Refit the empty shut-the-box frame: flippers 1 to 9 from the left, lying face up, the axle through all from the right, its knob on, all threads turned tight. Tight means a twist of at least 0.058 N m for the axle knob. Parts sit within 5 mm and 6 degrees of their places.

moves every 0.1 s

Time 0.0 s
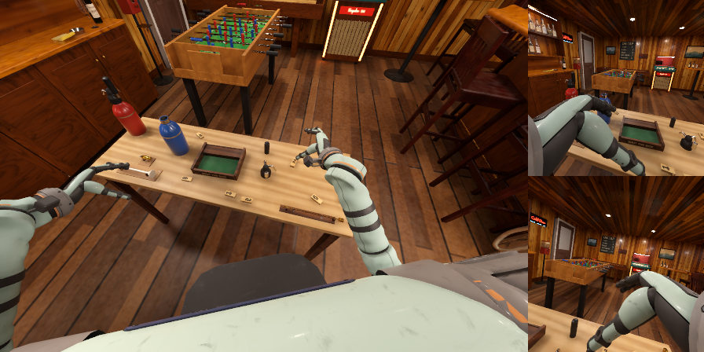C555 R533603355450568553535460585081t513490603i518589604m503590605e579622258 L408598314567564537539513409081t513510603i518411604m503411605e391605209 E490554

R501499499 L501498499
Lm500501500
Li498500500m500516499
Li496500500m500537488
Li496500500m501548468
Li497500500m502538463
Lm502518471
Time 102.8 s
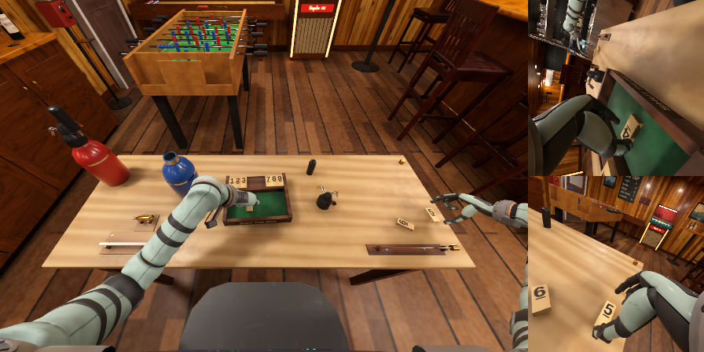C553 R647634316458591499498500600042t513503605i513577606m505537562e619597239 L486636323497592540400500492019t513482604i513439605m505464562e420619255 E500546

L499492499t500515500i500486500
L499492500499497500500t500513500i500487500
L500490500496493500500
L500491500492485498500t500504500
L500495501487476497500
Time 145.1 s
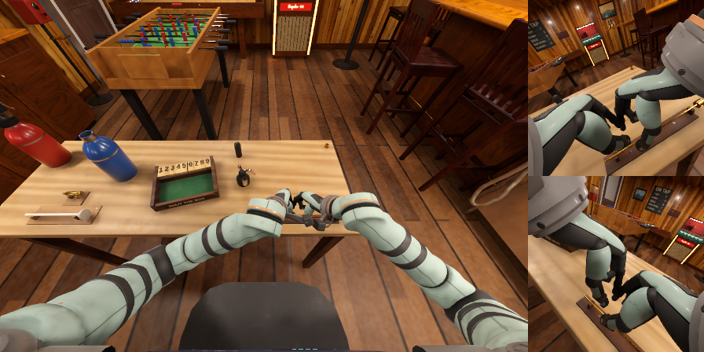C553 R525625309460591490475500597017t512519604i513560605m506537563e605609248 L521621310542591501502500400008t513476604i513447605m505463562e439615269 E500546

hold
Ri503493499 Li500488502
hold
Li500487502
R500498499500500500500 L499499499500500500500
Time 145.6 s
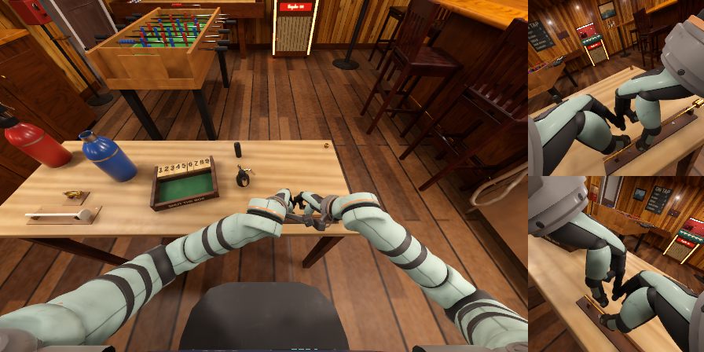C553 R525625309460591490475500597017t512519604i513560605m506537563e605609248 L521621310542591501502500400008t513476604i513446605m505463562e439615269 E500546

R510498499500502500500
R522499498500503500500
R540499499501505500500i500499500 L499500501i499500500
R555499499501508500500i498504501 L499502501i500509499
R562502498500510500500i497506501e529475461 L499508500i500510498
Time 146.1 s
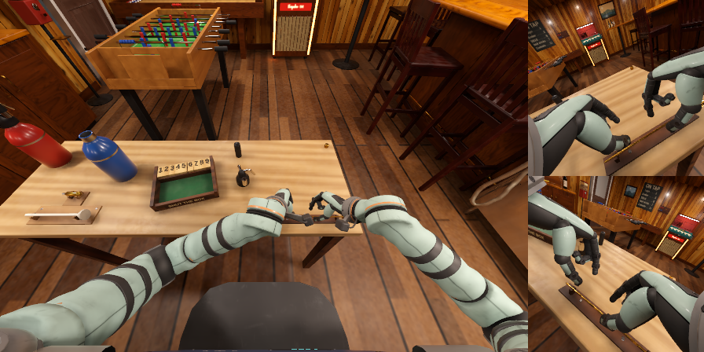C553 R542625309459591493483500599014t512519604i515555605m506537563e616602238 L521622311541591501502500400013t513476604i512438607m505463562e438615269 E500546

R562506499500510499500e523476461 L498514499
R555510499500508499500e515480466 L498517499i500504499
R546513499500507500500i500501500 L499517500
R528511500500505499500 L499513499
R509506500500502499500 L499507499
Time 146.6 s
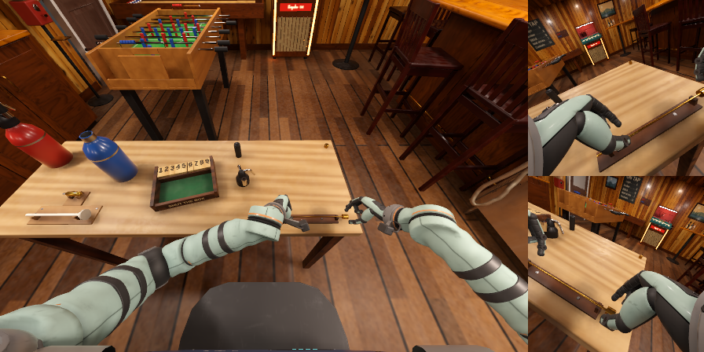C553 R569631310458591499497500600016t512519604i513560606m506537563e623593222 L521631311541591501502500400009t513476604i513445605m505464562e435615268 E500546

R501502499
hold
hold
hold
L499499499
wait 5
R498498499 L499498499
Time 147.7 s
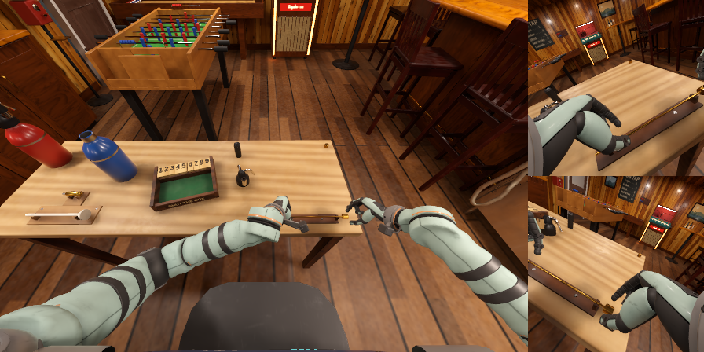C553 R569631310458591499498500600016t512519604i513560606m506537563e623593221 L521632311541591501502500400009t513476604i513445605m505464562e434615267 E500546

hold
hold
R499502501 L499502499
R499506503 L498507500
R499510504 L498511501501501500500
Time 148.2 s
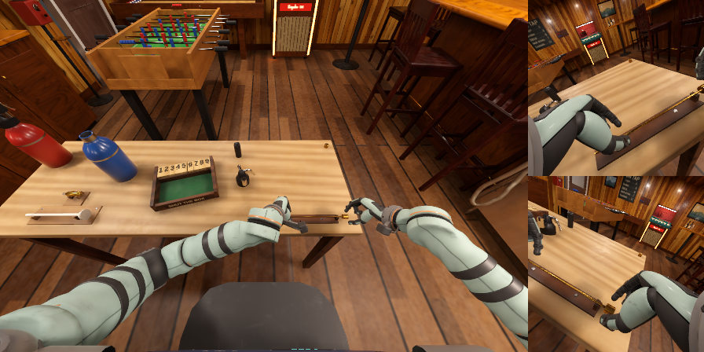C553 R569633310458591499498500600016t512519604i513560606m506537563e622594222 L520634311541591501502500400009t513476604i513445605m505464562e434616267 E500546

R499513505 L499513501
R499511504 L499511501e495498502
R499508503 L499508500e496498503
L499504499500500499500
hold
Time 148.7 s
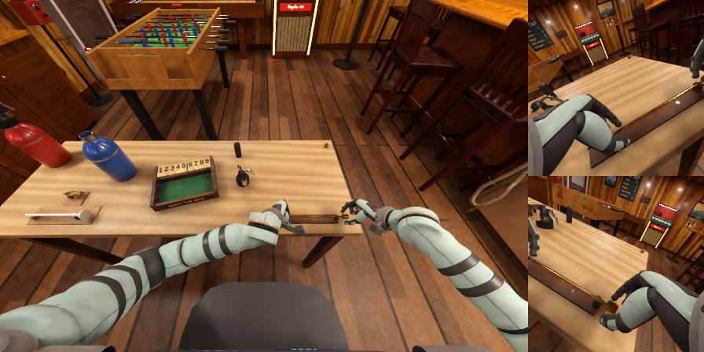C553 R569639313458591499498500600016t512519604i513560606m506537563e620597223 L520639312541591501501501400009t513476604i513445605m505464562e432615267 E500546

L499498499
Rt500503500i500497500 Lt500498500i500502500
Rt500505500i500494500 Lt500496500i500505500
hold
Rt500505500i500494500 Lt500496500i501505500
Rt500504500i500494500 Lt500496500i501505500
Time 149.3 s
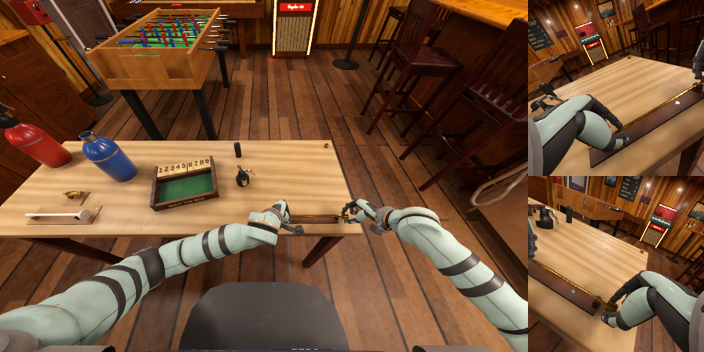C553 R569639313458591499498500600009t513524604i513554606m506537563e620597223 L520639312542591501501500400003t513472604i513450605m505464562e431615267 E500546

Rt500504500i500494500 Lt500496500i501505500
Rt500504500i500497500 Lt500496500i501505500
Rt500503499i501495498m500500499 Lt499496500i500505500
R499499499t500506498i501493497m500500497 Lt500496500i500501500
Lt500496500
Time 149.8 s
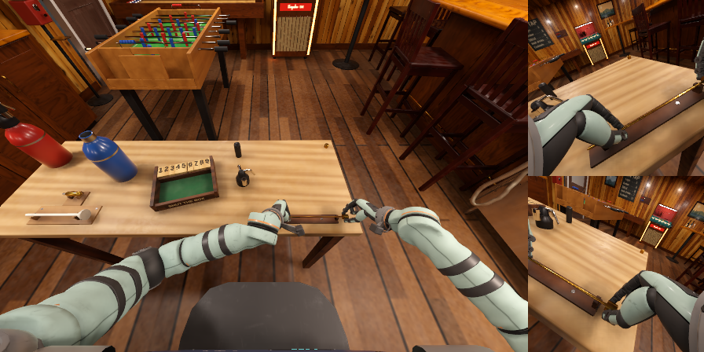C553 R569639313458591499498500600005t513526605i513551606m506537562e620597223 L520639312542591501501500400000t513468605i514454606m505464562e431615267 E500546

Rt500508498i501491498m500500497 Lt500498500i500504499
Ri501492498m500500497 Lt500497499i501507498m500500498
Lm500500497
Lt500495498i501508497
Rm500500497 Li501506498m500500497
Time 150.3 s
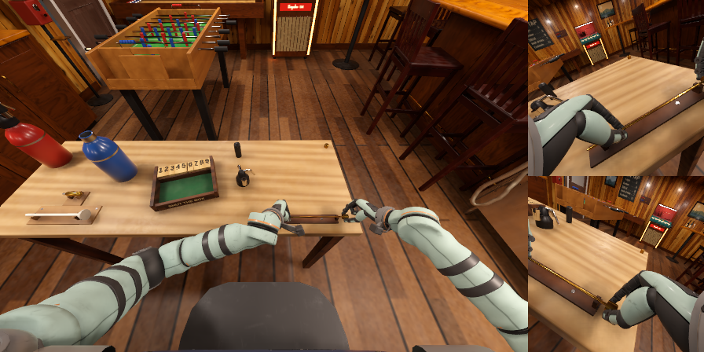C553 R569639313458591499498500600005t512527604i513551606m506537558e620597223 L520639312542591501501500400000t513467605i514457605m505463560e431615267 E500546

L499498499
R500495499 L499495499i501504499
R499491500 L499491500
R496480505 L496481503500499500500
R491469512500499500500 L491470508500498500500
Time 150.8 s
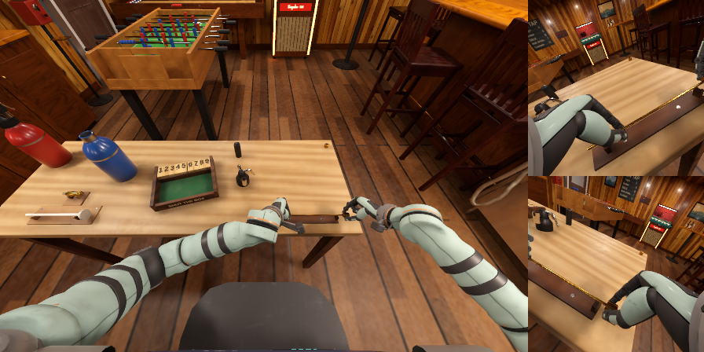C553 R568634314459591499498500600005t512527604i513550606m506537555e621596225 L520635313542591501502500400000t513467604i514457606m505463558e432615268 E500546

R481462525500496500500 L482462518500496500500e498493511
R472460539500493500500 L473460528500494500500
R469467546500492500500 L469468533500493500500
R468477547500493500500e481502561 L469479534500492500500t501494498i500506498m500500499
R467486546501493501500e472506556 L469488533501492500500t501493498
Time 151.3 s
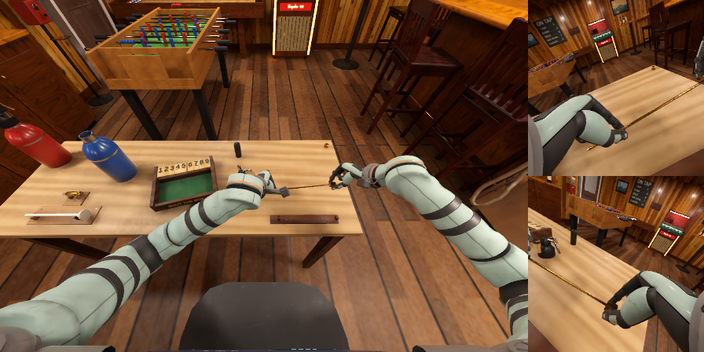C553 R554617334459591494486501599005t512527605i513550606m506537555e618593255 L506618327542591505513500401000t513467605i514457606m505463558e429610274 E500546

R467493545501492501500e468504551 L469495532501492500500i501507498m500500498
R467497545501492500500 L470497532501493500500
R468499542501493500500 L471499530500493500500m500499498
R476499531501496500500 L478499522500494500500
R486499518501498500500 L488498512
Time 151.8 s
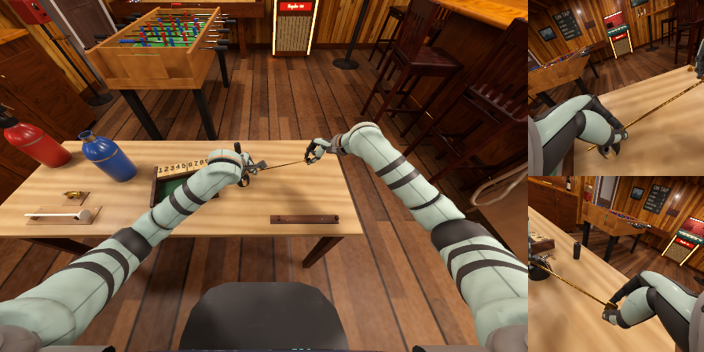C553 R539616356460591489474500596005t512527605i513550606m506537555e601592279 L492617343541591510525500403000t513467605i514457605m505463555e422606277 E500546

R494499506 L495498504501499501500
hold
Rt501507498
L500498499
hold
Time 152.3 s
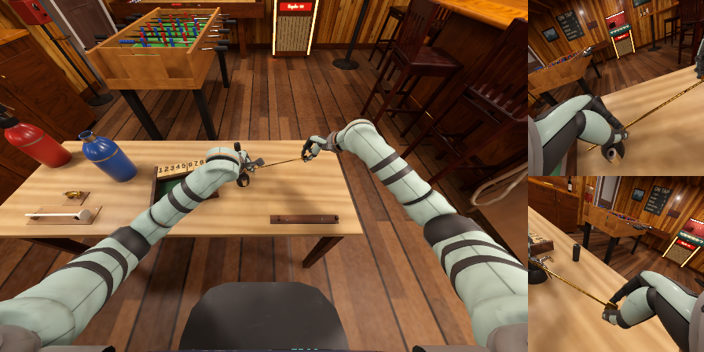C553 R536616359460591489473500596005t512526604i513550606m506537555e599592280 L490617345540591512527501404000t513467605i514457605m505462555e422606277 E500546

hold
R500499499
hold
hold
hold
B506506500
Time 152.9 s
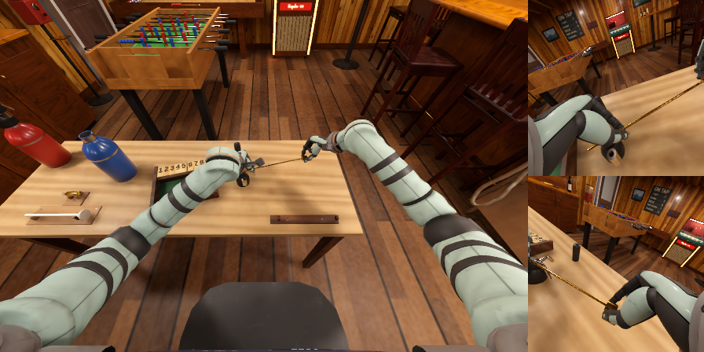C553 R536616359460591489473500596005t512526604i513550606m506537555e599593280 L490617345540591512527501404000t513467605i514457605m505462555e422606277 E500546

B516516500
R497500502 B527526500
B534534501
B538538501
B537536501
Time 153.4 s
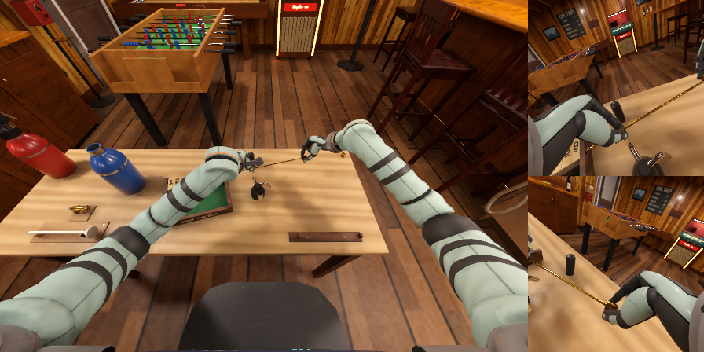C553 R536617359460591489473500596005t513526604i513550606m506537555e602592278 L490618346540591511527500404000t513467605i514457605m505462555e424605274 E500546

B532531501
B523524501
R504496495 B513513500
hold
hold
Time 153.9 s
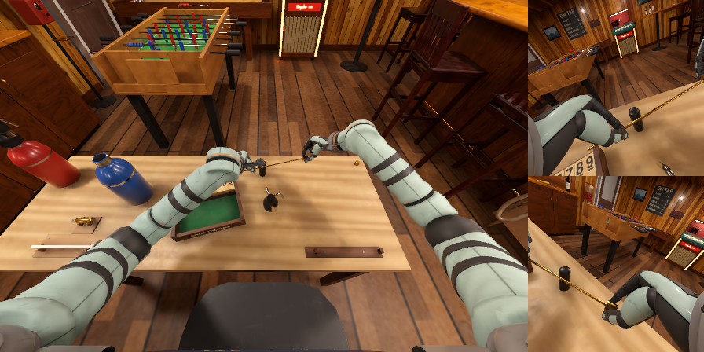C553 R537616358460591489473500596005t513526604i513550606m506537555e601592279 L490617345540591512527500404000t513467605i514457605m505462555e423606276 E500546

hold
hold
hold
hold
hold
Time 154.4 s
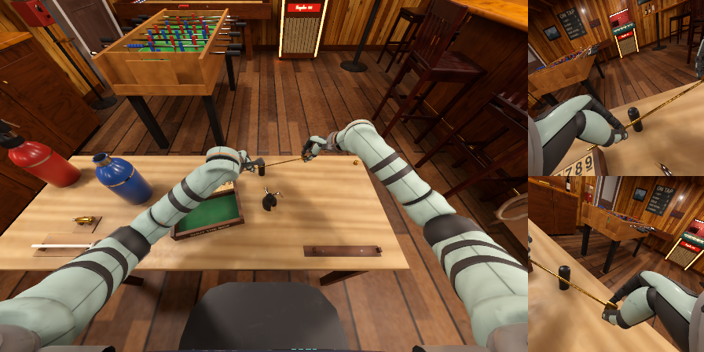C553 R537617359460591489473500596005t513526604i513550606m506537555e600592280 L490617345540591512527500404000t513467605i514457605m505462555e422606277 E500546

hold
hold
hold
R499500499 L499500499t501492497i500505498
R500503499 L499504499
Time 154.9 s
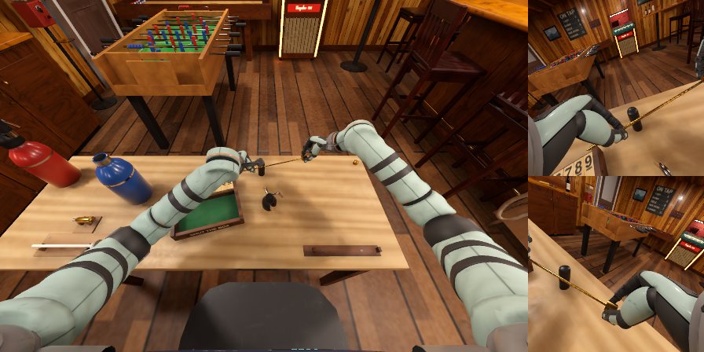C553 R536617359460591489473500596005t513526604i513550606m506537555e599593280 L490618345540591512527500404000t513466604i514457605m505462555e422606277 E500546

R500511498 L500511499
R501519497 L500519498
R500526498 L500526498t500496499i501506498
R500530498 L500531498
R500527498 L500528499
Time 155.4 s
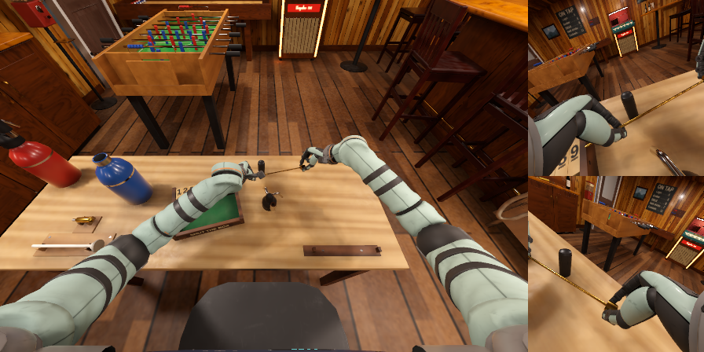C553 R537631358460591489473500596005t513526604i513550606m506537555e597598277 L490632345540591512527500404000t513465604i514458605m505462555e421609273 E500546

R499522499 L500522499
R499513499 L499513499
R500505499 L499506499e497498501
R500501499500501500500 L500501499
L500499499
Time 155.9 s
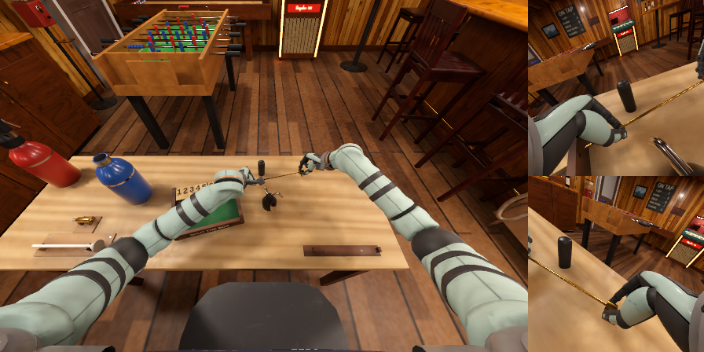C553 R537636358459591489473500596005t513526604i513550606m506537555e595600276 L490637345540591512527501404000t513465604i514458605m505462555e420609271 E500546

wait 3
L500499498
R500498498 L500501498
L500501498
L500501497
hold
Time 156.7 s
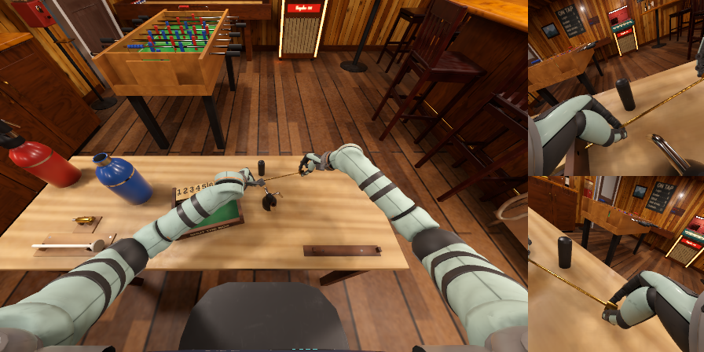C553 R537636358459591489474500596005t513526604i513550606m506537555e596600275 L490639345540591512527500404000t513465604i514458605m505462555e420610271 E500546

hold
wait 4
R499499498 L499498500
hold
R498498499 L498498499
R497498499 L497498498
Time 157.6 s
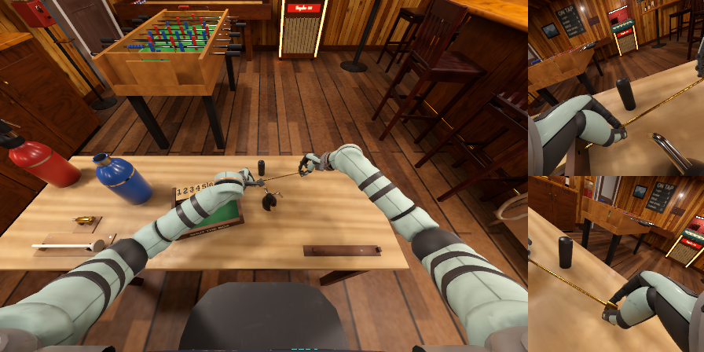C553 R537637358459591489474500596005t513526604i513550606m506537555e595600275 L490639345540591512527501404000t513465604i514458605m505462555e420610271 E500546

R496498498 L496499498
R495498497 L495499498
R495498497 L495498498
R495498498 L495498498
R495498498 L495498498
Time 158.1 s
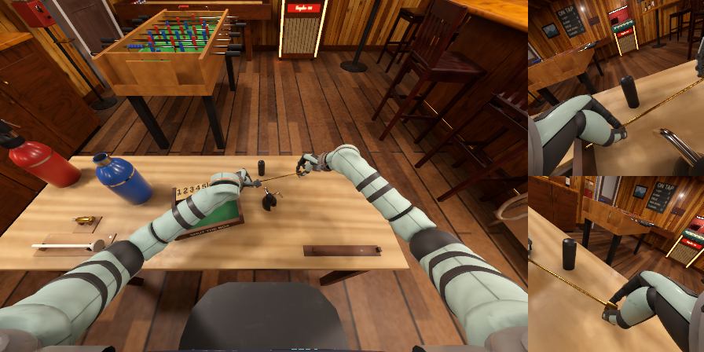C553 R534637357459591489474500596005t513526604i513550606m506537555e595601275 L487639344540591512527501404000t513465604i514458605m505462555e418610270 E500546

R495498498 L495498498
R494499498 L494499498
R493499497t502507498 L493499497
R493498497 L493498497
R493498497 L493498497
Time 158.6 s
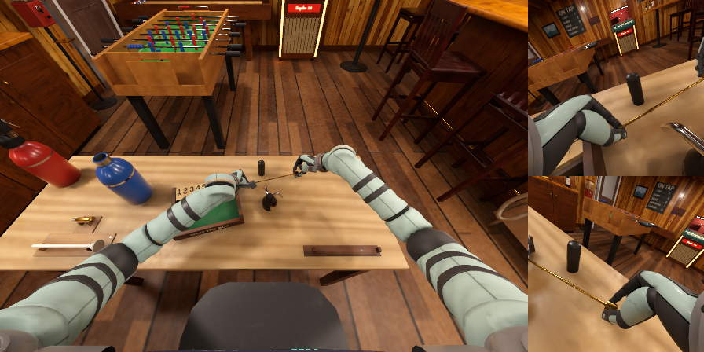C553 R531637356459591489474500596005t513526604i513550606m506537555e593602276 L484639343540591512527501404000t513465604i514458605m505462555e416610268 E500546

R493498497 L493498497
R494498497 L494498498
R495498498 L495498498
hold
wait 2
Lt500498499i500502499m500501503
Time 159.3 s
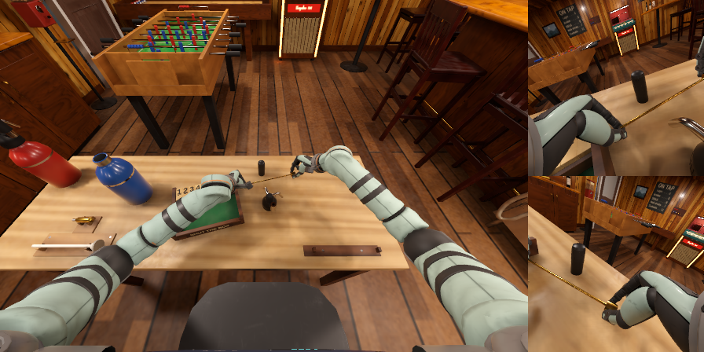C553 R528637356459591489474500596005t513526604i513550606m506537555e592602276 L482639342540591512527500404000t513465604i514458605m505462555e413610267 E500546

Lt500501500i500499500m500500505
Lt500506500i499493500m500500505
Lt500510500i499490500m500500504
Lt500508500m500501503
Lm500500502
